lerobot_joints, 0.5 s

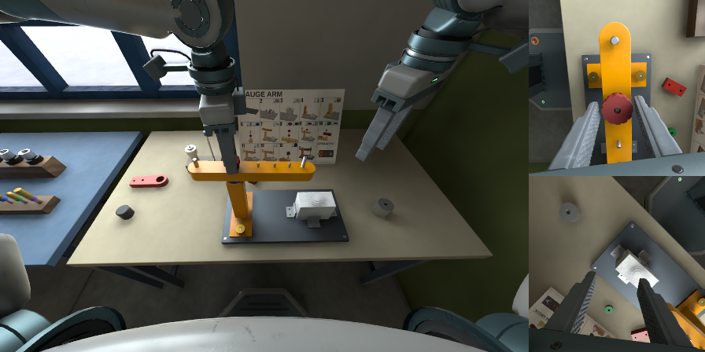R joints 112 51 -80 127 -62 103 -135, 429 -240 304, 0 0 -100, -57 82 0, 57. L joints 122 28 -96 124 118 -82 11, 425 77 273, 0 0 -100, 99 14 0, 47. Torso joints 652. Base. Head 0 50. Camera 132 -1 565, 64 0 -77, 0 -100 0
{"right_j1.pos": 112.0, "right_j2.pos": 51.2, "right_j3.pos": -79.8, "right_j4.pos": 126.7, "right_j5.pos": -62.1, "right_j6.pos": 103.1, "right_j7.pos": -135.2, "right_grip.pos": 44, "left_j1.pos": 121.7, "left_j2.pos": 28.4, "left_j3.pos": -96.3, "left_j4.pos": 124.4, "left_j5.pos": 118.0, "left_j6.pos": -82.2, "left_j7.pos": 10.6, "left_grip.pos": 37, "t1.pos": 652.2, "forward.pos": 0.0, "left.pos": 0.0, "turn_left.pos": 0.0, "pan.pos": 0.0, "tilt.pos": 49.9}

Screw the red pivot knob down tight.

{"right_j1.pos": 111.9, "right_j2.pos": 51.2, "right_j3.pos": -79.8, "right_j4.pos": 126.7, "right_j5.pos": -62.2, "right_j6.pos": 103.1, "right_j7.pos": -135.1, "right_grip.pos": 44, "left_j1.pos": 132.9, "left_j2.pos": 26.0, "left_j3.pos": -109.7, "left_j4.pos": 124.5, "left_j5.pos": 123.1, "left_j6.pos": -71.3, "left_j7.pos": 78.7, "left_grip.pos": 37, "t1.pos": 652.6, "forward.pos": -0.1, "left.pos": 0.0, "turn_left.pos": 0.0, "pan.pos": 0.0, "tilt.pos": 49.9}
